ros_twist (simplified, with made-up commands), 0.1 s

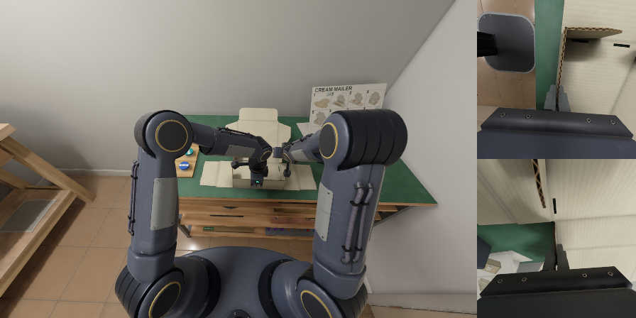R 591 -192 69, 66 0 -75, 0 100 0, 3. L 428 -58 41, -1 0 -100, 100 0 -1, 3. Base. Camera 50 2 656, 65 2 -76, 3 -100 0

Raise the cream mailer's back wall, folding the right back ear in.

right_twist: {linear: {x: -0.086, y: -0.001, z: -0.021}, angular: {x: 0.01, y: -0.24, z: 0.00}}
right_gripper: {position: 0.004}
left_twist: {linear: {x: 0.000, y: 0.000, z: 0.000}, angular: {x: 0.00, y: 0.00, z: 0.00}}
left_gripper: {position: 0.000}
cmd_vel: {linear: {x: 0.000, y: 0.000}, angular: {z: 0.00}}
